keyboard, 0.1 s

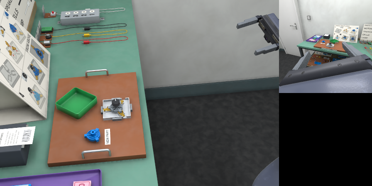R 335 693 1071, -94 7 -34, -35 -32 88, 110. Base. Camera 934, -3 65 76, 100 5 0

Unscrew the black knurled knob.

> a1 w1 B 24 11 0.1
